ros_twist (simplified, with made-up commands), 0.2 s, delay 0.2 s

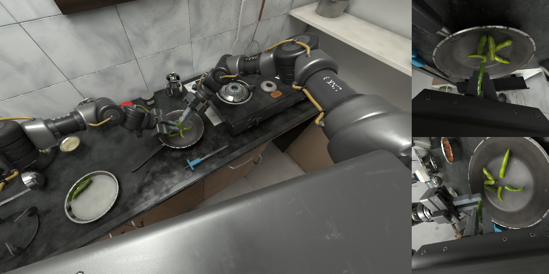R 569 -58 116, -24 72 -65, 15 -64 -76, 10. L 568 -10 81, 15 -65 -74, 98 -2 22, 11. Base. Head -17 58. Camera 116 -20 681, 51 -15 -85, -29 -96 0

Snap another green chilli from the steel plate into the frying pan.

right_twist: {linear: {x: -0.002, y: -0.002, z: -0.022}, angular: {x: -0.27, y: -0.08, z: 0.02}}
right_gripper: {position: 0.007}
left_twist: {linear: {x: -0.004, y: 0.011, z: -0.002}, angular: {x: 0.28, y: 0.10, z: 0.00}}
left_gripper: {position: 0.008}
cmd_vel: {linear: {x: 0.000, y: 0.000}, angular: {z: 0.00}}
head: {pan: 0.00, tilt: 0.00}
